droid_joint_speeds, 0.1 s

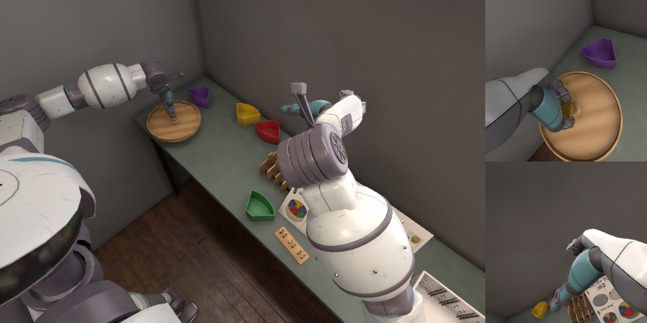R joints 73 38 -35 133 43 -93 113, 610 -45 586, 41 74 -54, 88 -48 1, 119, tips 21 -14 152, 30 130 154, 6 130 154. L joints 23 73 -19 98 55 -86 86, 551 629 124, -9 -30 -95, -29 -90 32, 37, tips 22 -29 154, 34 -86 155, 9 -86 155. Torso joints 560. Base. Camera 173 -271 1024, 39 42 -82, 73 -68 -1

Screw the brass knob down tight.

[0.00, 0.00, 0.00, 0.00, 0.00, 0.00, 0.00, 0.00, 0.000, 0.000, 0.000, 0.000, 0.000, 0.000, 0.000, 0.000, 0.000, 0.19, -0.36, 0.12, -0.14, -0.10, -0.90, 1.75, 0.72, 0.001, -0.024, 0.000, 0.000, 0.025, 0.000, 0.000, 0.025, 0.000, 0.000, 0.000, 0.000, 0.00]
